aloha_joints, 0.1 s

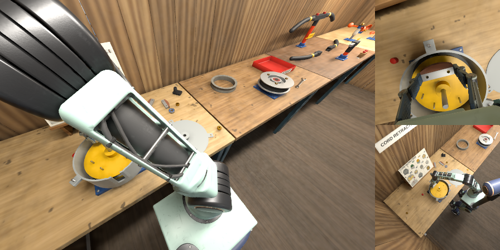R joints -52 29 -31 94 16 61 16, 476 246 982, 0 0 -100, 0 -100 0, 90. Torso joints 329. Base. Camera -15 95 1461, 54 -34 -77, -52 -85 0
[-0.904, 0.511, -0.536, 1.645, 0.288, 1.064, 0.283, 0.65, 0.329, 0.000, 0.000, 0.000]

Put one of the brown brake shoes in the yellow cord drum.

[-0.902, 0.517, -0.533, 1.649, 0.290, 1.055, 0.281, 0.56, 0.329, 0.000, 0.000, 0.000]
